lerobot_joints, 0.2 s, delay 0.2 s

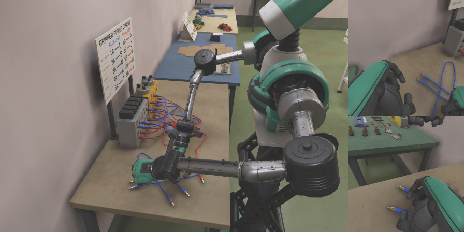R joints 80 3 -122 83 69 -11 58, 338 212 51, -37 32 -87, 66 75 1, 13, tips 18 27 106, 18 66 107, 6 43 74, -10 40 66, -22 39 59. L joints 70 92 -91 111 107 -27 11, 433 323 179, -1 -50 -87, -100 3 -1, 13, tips 18 -27 106, 17 -67 108, 6 -43 74, -10 -40 66, -22 -39 59. Torso joints 390. Base. Camera 232 952 818, 16 -84 -53, -98 -18 0
{"right_j1.pos": 80.0, "right_j2.pos": 2.7, "right_j3.pos": -121.6, "right_j4.pos": 82.6, "right_j5.pos": 68.7, "right_j6.pos": -11.4, "right_j7.pos": 58.1, "right_grip.pos": 13, "right_thumb_x.pos": 17.7, "right_thumb_y.pos": 27.3, "right_thumb_z.pos": 106.3, "right_index_x.pos": 17.7, "right_index_y.pos": 66.3, "right_index_z.pos": 107.4, "right_middle_x.pos": 6.4, "right_middle_y.pos": 43.5, "right_middle_z.pos": 74.1, "right_ring_x.pos": -10.1, "right_ring_y.pos": 40.3, "right_ring_z.pos": 66.2, "right_little_x.pos": -21.6, "right_little_y.pos": 39.4, "right_little_z.pos": 59.4, "left_j1.pos": 70.4, "left_j2.pos": 91.8, "left_j3.pos": -90.9, "left_j4.pos": 110.9, "left_j5.pos": 106.6, "left_j6.pos": -26.5, "left_j7.pos": 11.4, "left_grip.pos": 14, "left_thumb_x.pos": 17.6, "left_thumb_y.pos": -27.0, "left_thumb_z.pos": 106.0, "left_index_x.pos": 17.2, "left_index_y.pos": -66.9, "left_index_z.pos": 108.0, "left_middle_x.pos": 6.3, "left_middle_y.pos": -43.4, "left_middle_z.pos": 74.2, "left_ring_x.pos": -9.9, "left_ring_y.pos": -40.2, "left_ring_z.pos": 65.8, "left_little_x.pos": -21.7, "left_little_y.pos": -39.3, "left_little_z.pos": 59.2, "t1.pos": 389.9, "forward.pos": 0.0, "left.pos": 0.0, "turn_left.pos": 0.0}

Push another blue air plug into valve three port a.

{"right_j1.pos": 76.3, "right_j2.pos": 2.6, "right_j3.pos": -120.2, "right_j4.pos": 79.4, "right_j5.pos": 71.6, "right_j6.pos": -11.6, "right_j7.pos": 51.9, "right_grip.pos": 13, "right_thumb_x.pos": 17.6, "right_thumb_y.pos": 27.1, "right_thumb_z.pos": 106.3, "right_index_x.pos": 17.7, "right_index_y.pos": 66.3, "right_index_z.pos": 107.4, "right_middle_x.pos": 6.5, "right_middle_y.pos": 43.5, "right_middle_z.pos": 74.2, "right_ring_x.pos": -10.1, "right_ring_y.pos": 40.4, "right_ring_z.pos": 66.3, "right_little_x.pos": -21.4, "right_little_y.pos": 39.4, "right_little_z.pos": 59.4, "left_j1.pos": 70.4, "left_j2.pos": 91.8, "left_j3.pos": -90.8, "left_j4.pos": 110.9, "left_j5.pos": 106.8, "left_j6.pos": -26.5, "left_j7.pos": 11.3, "left_grip.pos": 14, "left_thumb_x.pos": 17.6, "left_thumb_y.pos": -26.8, "left_thumb_z.pos": 106.3, "left_index_x.pos": 17.1, "left_index_y.pos": -67.1, "left_index_z.pos": 108.1, "left_middle_x.pos": 6.2, "left_middle_y.pos": -43.4, "left_middle_z.pos": 74.1, "left_ring_x.pos": -9.9, "left_ring_y.pos": -40.2, "left_ring_z.pos": 65.6, "left_little_x.pos": -21.5, "left_little_y.pos": -39.3, "left_little_z.pos": 59.3, "t1.pos": 389.8, "forward.pos": 0.0, "left.pos": -0.1, "turn_left.pos": 0.0}
